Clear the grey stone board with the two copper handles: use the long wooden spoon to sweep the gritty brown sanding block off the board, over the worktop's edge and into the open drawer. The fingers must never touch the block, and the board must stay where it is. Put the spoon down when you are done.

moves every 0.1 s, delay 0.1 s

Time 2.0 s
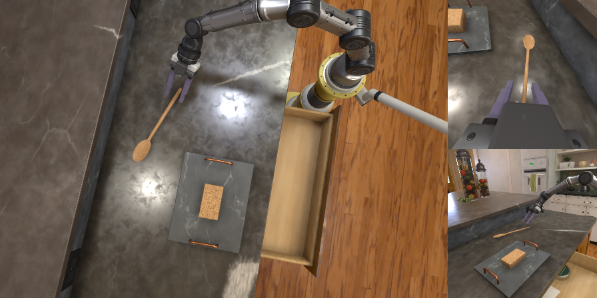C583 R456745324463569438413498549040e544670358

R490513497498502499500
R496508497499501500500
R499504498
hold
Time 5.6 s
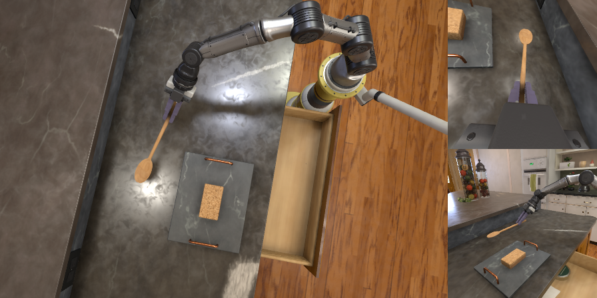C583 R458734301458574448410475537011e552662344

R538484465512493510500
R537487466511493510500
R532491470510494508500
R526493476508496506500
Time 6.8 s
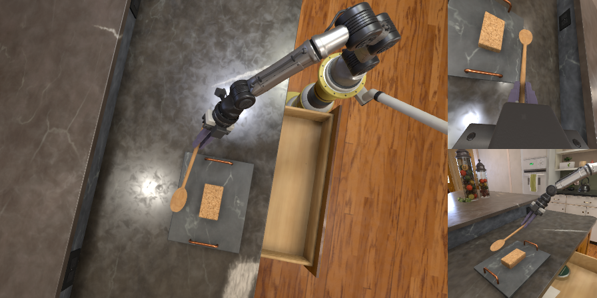C583 R479727282449576459414451517011e572652336

R503503500
R506508499
R511515498
R515519498
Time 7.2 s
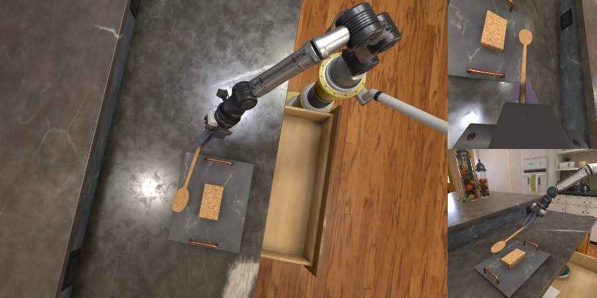C583 R481730281449576459414451517011e572652336

R518516497
R519511496500500499500
R520505496
R521501496
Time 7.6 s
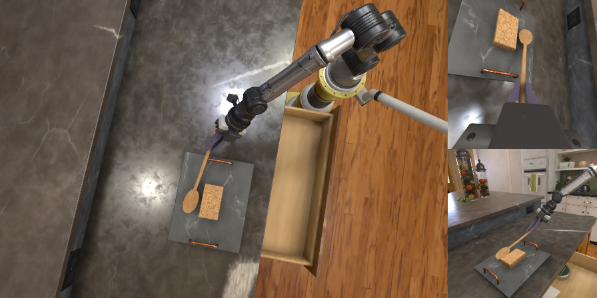C583 R490736280449576459414452517011e577651336

R523500496
R525500495
R527500495
R527499495
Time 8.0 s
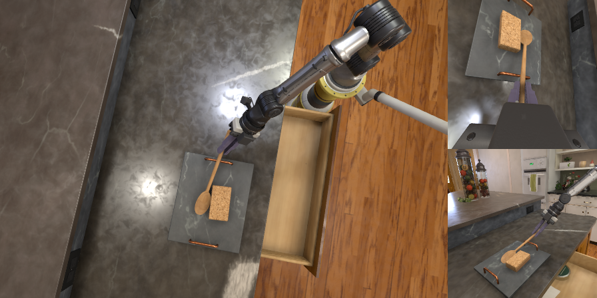C583 R499736278449576459414452518011e582649336

R527499494
R527500494
R527500494
R527499494
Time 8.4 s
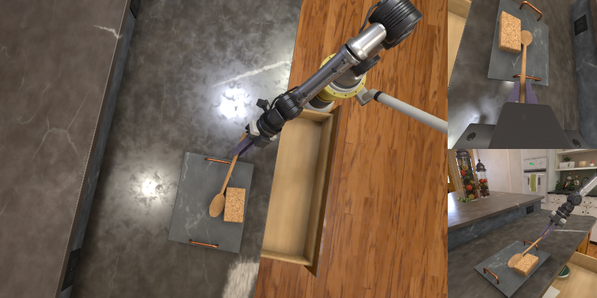C583 R512736276449576459414452517011e590645338

R528500494e516497505
R528500494e517500506
R528501494
R528501494
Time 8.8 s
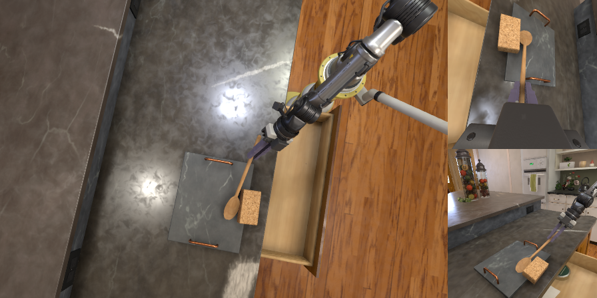C583 R524736274449576459414452517011e597645341

R527500495
R526501495
R525502495
R523504496
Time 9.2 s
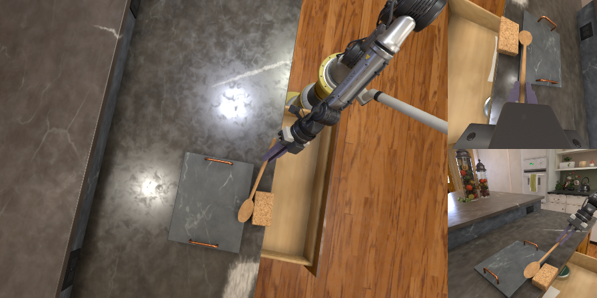C583 R535736271449576459414452518011e604648345

R521505496
R518505496
R513503497
R508501499
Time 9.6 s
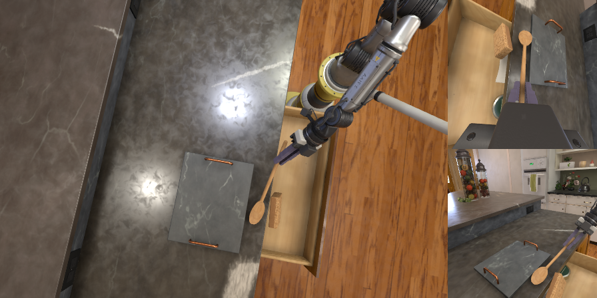C583 R543738270449576459414452518011e606651348

R504500499
hold
R500500500
hold
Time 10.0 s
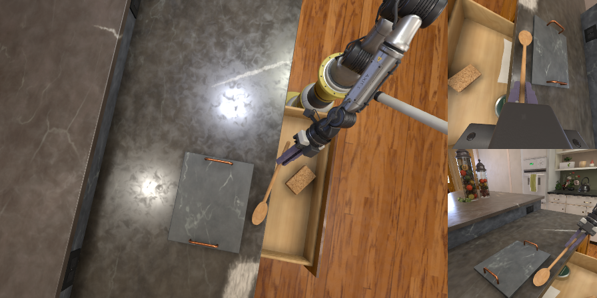C583 R544738270449576459414452517011e607651348

hold
hold
R499496500
R497491501
R494482502
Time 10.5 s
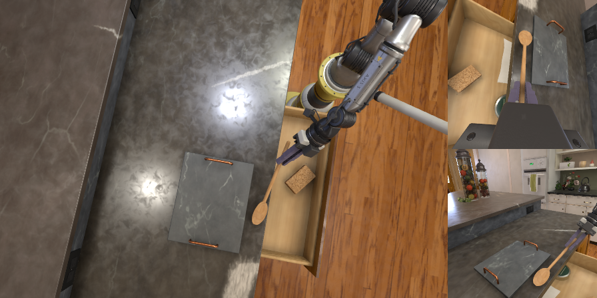C583 R544737270449576459414452517011e607650349

R490472502
R486464503
R482461505
R474465507
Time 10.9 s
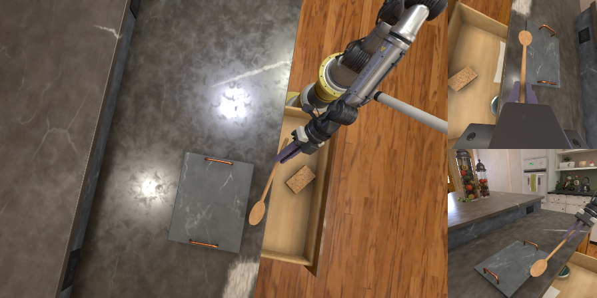C583 R540726271450576459414452517011e607645350

R466473509
R455485512499501500500
R446494515498501500500
R441500517497502499500
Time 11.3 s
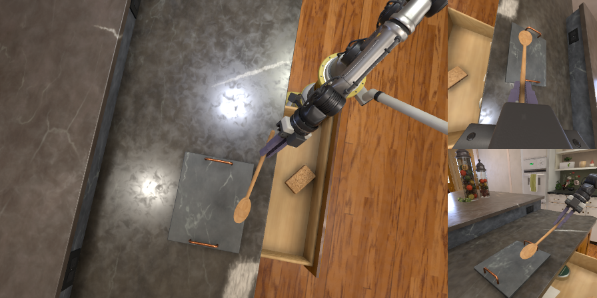C583 R522715276450576459413454518011e602642347

R440502519496502498500
R441506520495503498500
R442508521493504497500
R444509523492504496500
